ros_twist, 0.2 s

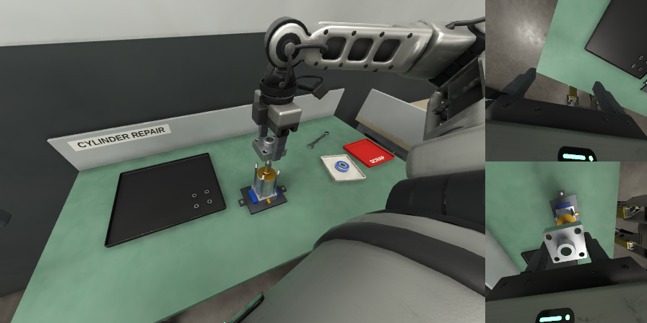R 333 -269 221, 0 0 -100, -98 22 0, 64. L 395 257 253, 0 0 -100, 0 -100 0, 110. Base. Head -33 45. Camera 108 -45 478, 59 -39 -71, -54 -84 0

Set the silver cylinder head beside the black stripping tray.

right_twist: {linear: {x: 0.080, y: 0.067, z: 0.012}, angular: {x: 0.00, y: 0.00, z: 0.00}}
right_gripper: {position: 0.054}
left_twist: {linear: {x: 0.000, y: 0.000, z: 0.000}, angular: {x: 0.00, y: 0.00, z: 0.00}}
left_gripper: {position: 0.110}
cmd_vel: {linear: {x: 0.000, y: 0.000}, angular: {z: 0.00}}
head: {pan: 0.00, tilt: 0.00}
